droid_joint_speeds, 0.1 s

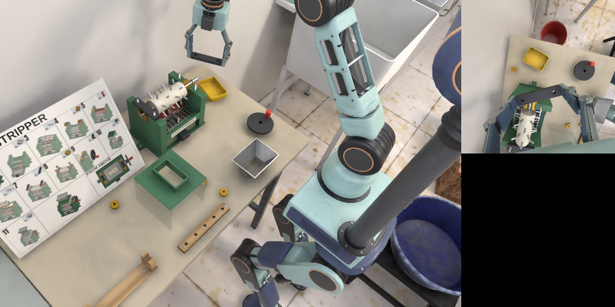R joints -5 34 -16 80 9 68 51, 586 -49 990, -1 0 -100, -89 -46 0, 99. Torso joints 319. Base. Camera -7 683 1749, 31 -52 -80, -75 -64 13

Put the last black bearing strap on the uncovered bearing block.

[-0.24, 0.05, -0.13, -0.15, 0.09, 0.12, 0.84, 0.35, 0.000, 0.000, 0.000, 0.00]
